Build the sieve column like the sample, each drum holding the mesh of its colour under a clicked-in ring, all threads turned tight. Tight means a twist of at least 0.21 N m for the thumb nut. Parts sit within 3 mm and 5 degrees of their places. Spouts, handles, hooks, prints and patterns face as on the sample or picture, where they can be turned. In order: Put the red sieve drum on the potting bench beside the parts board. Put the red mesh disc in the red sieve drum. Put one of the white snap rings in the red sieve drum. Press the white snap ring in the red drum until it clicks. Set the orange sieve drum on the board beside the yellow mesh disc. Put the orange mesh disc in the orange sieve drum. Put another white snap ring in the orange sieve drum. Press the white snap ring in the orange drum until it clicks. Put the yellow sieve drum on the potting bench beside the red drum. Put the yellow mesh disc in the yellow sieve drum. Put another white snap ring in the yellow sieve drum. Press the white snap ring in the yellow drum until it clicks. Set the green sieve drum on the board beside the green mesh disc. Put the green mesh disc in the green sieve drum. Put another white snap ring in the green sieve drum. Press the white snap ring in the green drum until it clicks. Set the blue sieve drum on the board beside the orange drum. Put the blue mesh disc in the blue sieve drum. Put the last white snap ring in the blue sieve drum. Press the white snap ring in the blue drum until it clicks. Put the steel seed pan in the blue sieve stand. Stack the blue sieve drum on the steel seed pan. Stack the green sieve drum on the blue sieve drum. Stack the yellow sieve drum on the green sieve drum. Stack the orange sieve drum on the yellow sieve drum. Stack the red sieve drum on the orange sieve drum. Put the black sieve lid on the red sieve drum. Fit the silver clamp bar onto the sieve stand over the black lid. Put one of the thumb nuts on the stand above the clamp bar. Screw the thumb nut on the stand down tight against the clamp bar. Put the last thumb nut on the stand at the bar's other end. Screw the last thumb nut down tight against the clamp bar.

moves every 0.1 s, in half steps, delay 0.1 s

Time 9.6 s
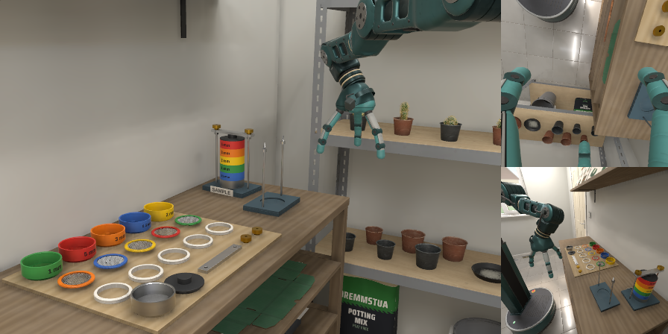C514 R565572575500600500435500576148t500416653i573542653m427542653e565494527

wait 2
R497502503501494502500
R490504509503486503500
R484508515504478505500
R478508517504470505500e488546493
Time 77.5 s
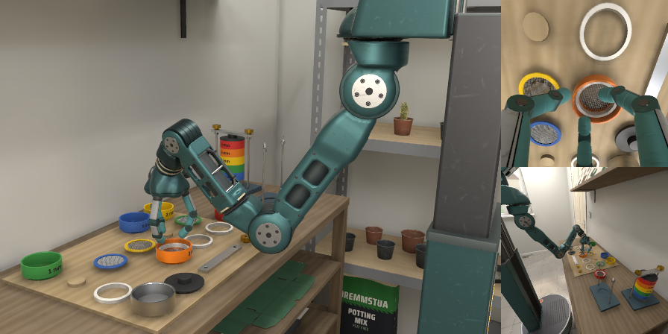C514 R454614535500600500561500421043t500470652i526515653m474515653e513601510

R498498509500502500500t500498500i502501500m498501500
R496498520500506500500t500492500i507504500m493504500
R490496535500512500500t500487500i512507500m488507500
R488496543500516500500t500483500i515509500m485509500
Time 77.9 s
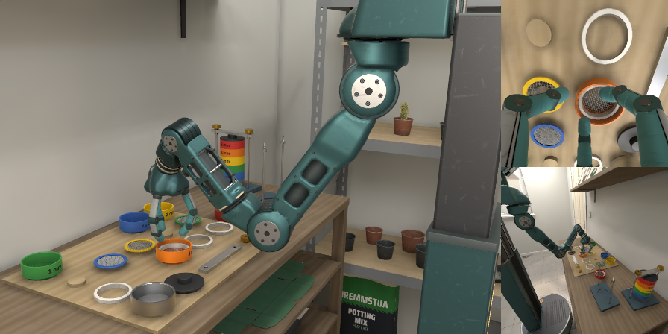C514 R454614537500600500558500419051t500466652i529517653m471517653e512600511

R485496548500520500500t500483500i516509500m484509500
R488496550500524500500
R487494548501526502500
R489496545501526502500
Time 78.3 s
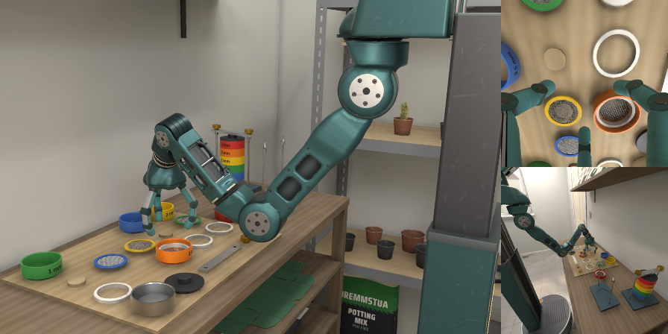C514 R451613548501600500545500411088t500447652i545526653m455526653e508597516

R489498545500526500500
R489498545500526500500
R486498544500526500500
R487498546502526499500
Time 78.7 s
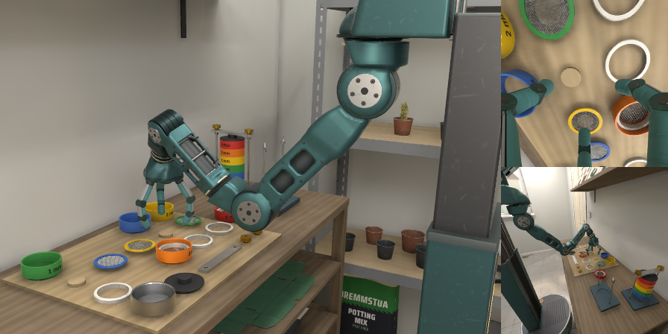C514 R449612557500600499527499404091t500446652i547527653m453527653e504593520

R486498550502526499500
R487498554501526502500
R483500562501520502500
R481500568500514500500
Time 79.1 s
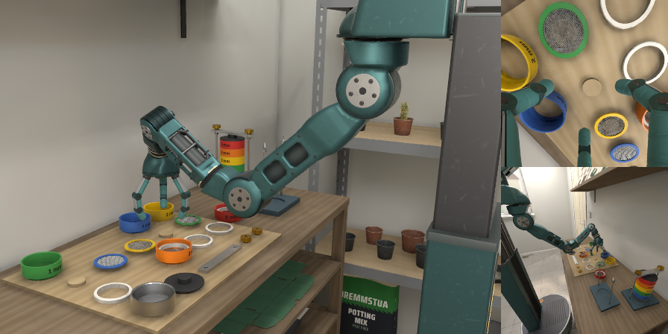C514 R446612568500600500509500400091t500446652i547527653m453527653e500587526

R480500573
R480502573
R482502572
R481502568
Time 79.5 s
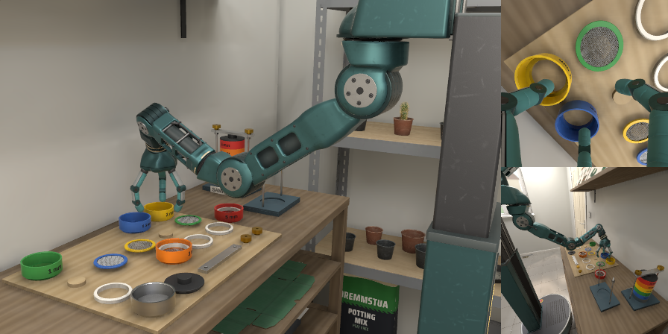C514 R442612583501600499505499400091t500446652i547527653m453527653e496579534

R483500560
R486500550
R491500538
R494502527
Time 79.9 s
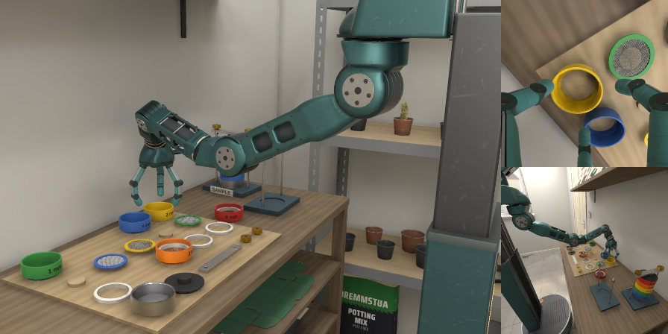C514 R439612595501600499505499400091t500446652i547527653m453527653e493569542

R496500514
hold
hold
hold
R501508498500512500500
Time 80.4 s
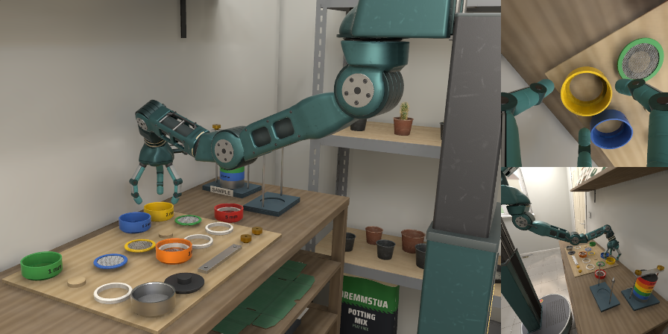C514 R438612598500600500505500400091t500446652i547527653m453527653e492566544

R503516497500522500500
R501522498502524499500
R501524498502518499500
R499526498
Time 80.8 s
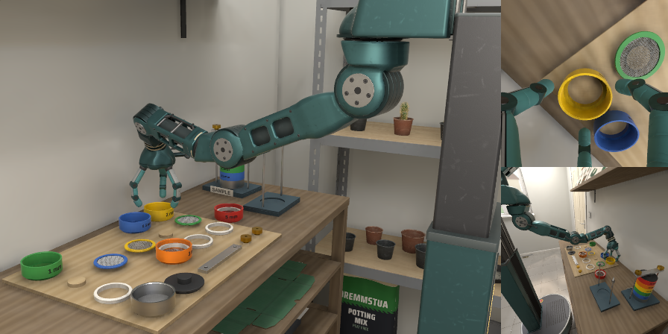C514 R438615597500600500493500400091t500446652i547527653m453527653e491565543

R500526500
R500516500
hold
R500500500501502502500
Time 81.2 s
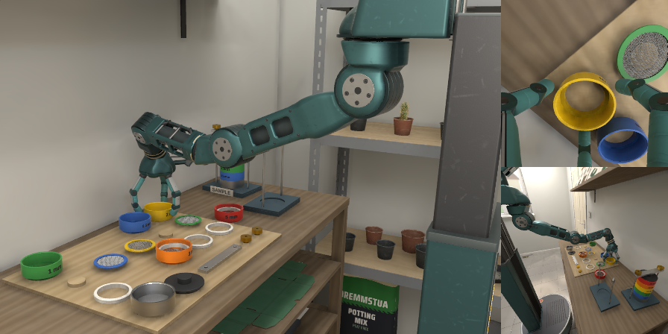C514 R438620597500600500489500401091t500446652i547527653m453527653e491565543

hold
hold
Rt500503500i498499500m502499500
Rt500508500i493496500m507496500
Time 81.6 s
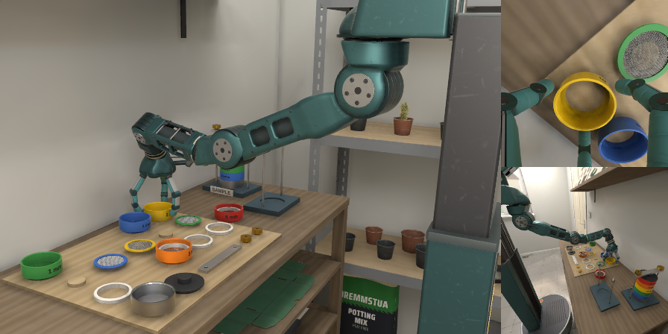C514 R438620597500600501488501401091t500446652i547527653m453527653e491565543

Rt500512500i490494500m510494500
Rt500512500i490494500m510494500
Rt500502499i498499499m503499499
Rt500506499i491495498m509495498
Rt500511497i484491496m516491496
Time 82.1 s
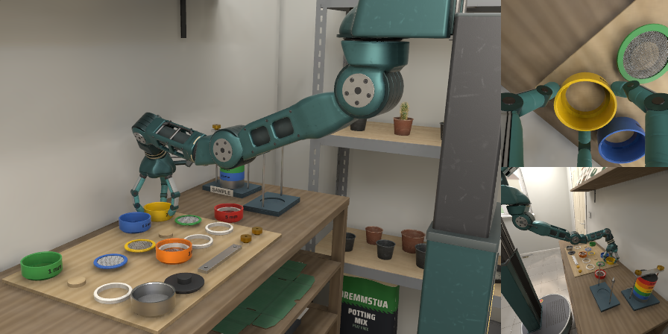C514 R438620597500600501488501401077t500454653i541524653m459524653e491565543

Rt500514497i483490496m518490496
R502498499
R504484499
R511472497
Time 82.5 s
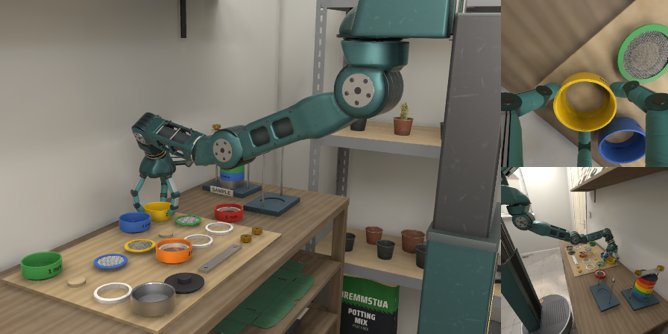C514 R438620597500600501488501401076t500455652i540523652m460523652e492566543

R531468493
R557476487
R580484482
R596488477
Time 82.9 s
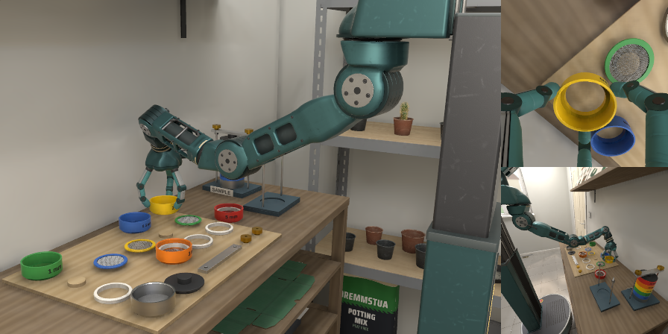C514 R445614596499600501488501401075t500455652i540523652m460523652e496573542

R603490475498498499500
R603492475498494499500
R604492477499490498500
R602492479499488498500
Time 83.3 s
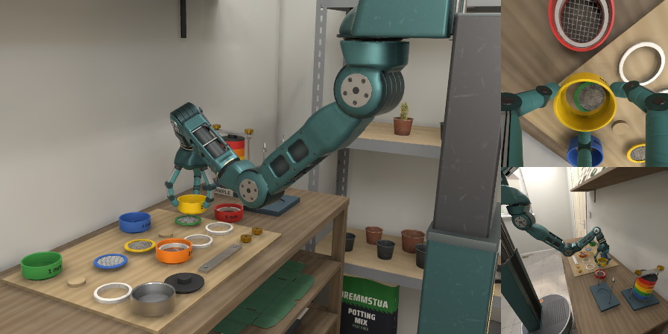C514 R465612591499600500490500401075t500455652i540523652m460523652e508589538

R604494483499486498500
R605496489499484498500
R602502500499484498500
R598508512499486498500
